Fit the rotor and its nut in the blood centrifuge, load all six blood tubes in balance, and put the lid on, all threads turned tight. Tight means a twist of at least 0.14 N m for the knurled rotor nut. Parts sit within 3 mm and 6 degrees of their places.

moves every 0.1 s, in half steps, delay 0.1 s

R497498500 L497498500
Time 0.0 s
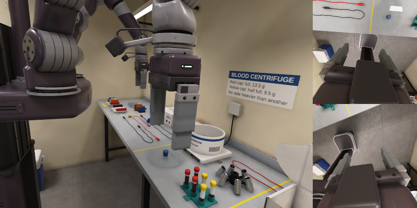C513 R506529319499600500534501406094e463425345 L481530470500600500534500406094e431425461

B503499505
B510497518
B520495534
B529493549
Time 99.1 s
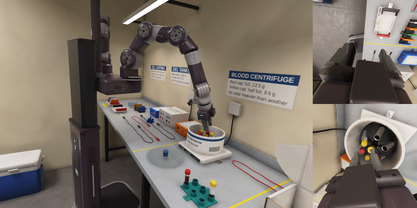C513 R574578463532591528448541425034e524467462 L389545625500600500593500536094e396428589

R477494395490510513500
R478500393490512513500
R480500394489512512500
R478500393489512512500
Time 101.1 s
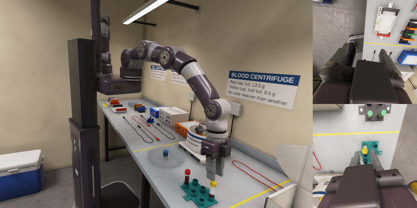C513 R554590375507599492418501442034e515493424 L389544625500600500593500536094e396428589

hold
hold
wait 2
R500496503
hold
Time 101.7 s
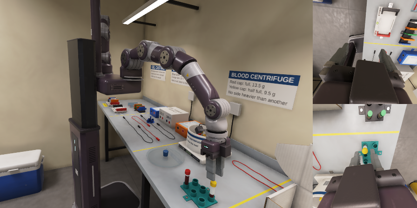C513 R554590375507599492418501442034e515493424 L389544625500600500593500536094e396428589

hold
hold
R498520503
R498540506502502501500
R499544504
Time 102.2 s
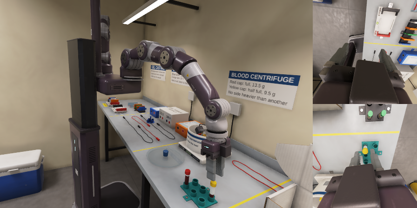C513 R554591376507599492418501442034e515494424 L389544625500600500593500536094e396428589

R499538502
R499522502
R499506502
hold
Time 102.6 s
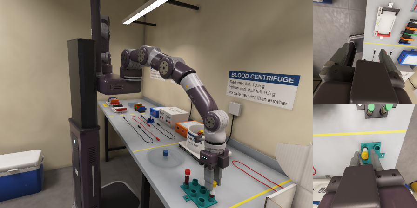C513 R554600376506600493418500443034e515503424 L389544625500600500593500536094e396428589

R499498502499500502482
hold
hold
hold
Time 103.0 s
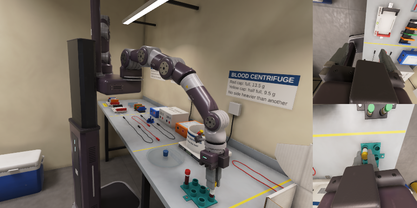C513 R554600376505600492418500443019e516503425 L389544625500600500593500536094e396428589

hold
R499498502500500500495
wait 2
R499468502
R499434502
R500406500
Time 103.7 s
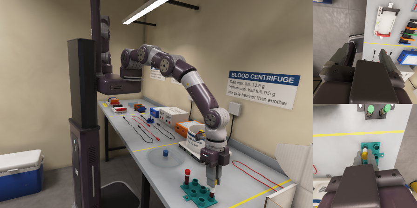C513 R555596376506599492418500443019e516501425 L389544625500600500593500536094e396428589

R499396504
R502394511500498500500
R504398521499498502500
R509410547496498505500
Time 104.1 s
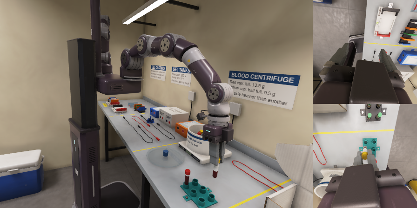C513 R555575377506599491418500442019e515481426 L389544625500600500593500536094e396428589

R514430574494496505500
R517458593491494506500
R518482602491494508500
R520492606491492508500
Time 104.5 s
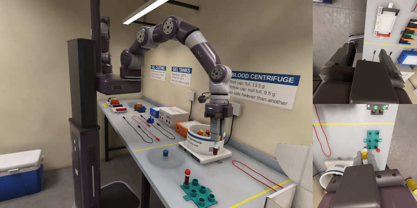C513 R558563393502599485420493440019e517464436 L389544625500600500593500536094e396428589

R522496604491492508500
R520498603491494508500
R519498604491494508500
R519498604491494508500
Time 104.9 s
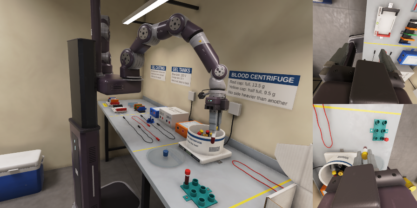C513 R563562415497597477424483437019e522457451 L389544625500600500593500536094e396428589

R517498603491494508500
R518498602491494508500
R518500602491494508500
R518498602491492508500
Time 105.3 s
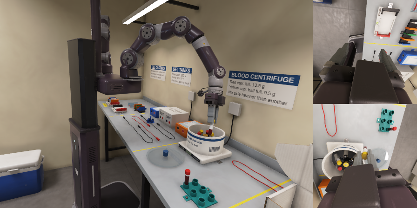C513 R568562437492595469429473435019e527456466 L389544625500600500593500536094e396428589

R517500600491492508500
R516504598491494508500
R514514591493496510500
R506538562494496508500
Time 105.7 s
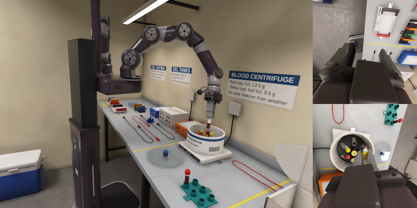C513 R572563459488592462434464434019e532459481 L389545625500600500593500536094e396428589

R495560529496496505500
R487568500
R485556484
R489534484
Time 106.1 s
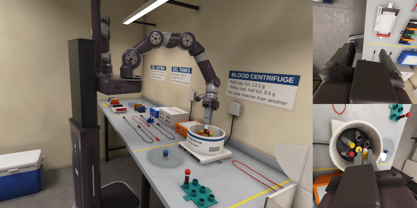C513 R571575464485590459436459434019e536468487 L389545625500600500593500536094e396428589

R495510494
hold
hold
hold
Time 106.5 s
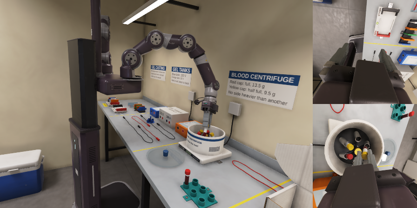C513 R570578463485590459436460434019e537471486 L389544625500600500593500536094e396428589

hold
hold
hold
R497498498
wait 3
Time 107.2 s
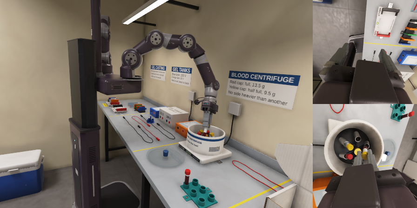C513 R570578462485590459436460434019e537471486 L389545625500600500593500536094e396428589

R492508491499500502500
R485516484496500502500
R486520482
R488524486e510514493 Le501500498
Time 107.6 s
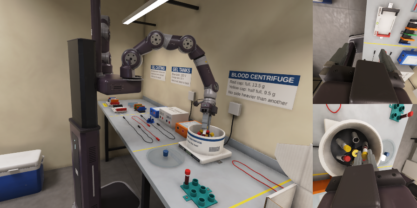C513 R569580460484589458437458435019e537472485 L389545625500600500593500536094e396428589

R488532486
R486536485
R488536483
R488534486
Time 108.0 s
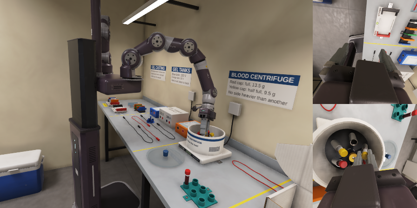C513 R566588457484589458437458435019e539477483 L389545625500600500593500536094e396429589

R492520491
hold
hold
hold
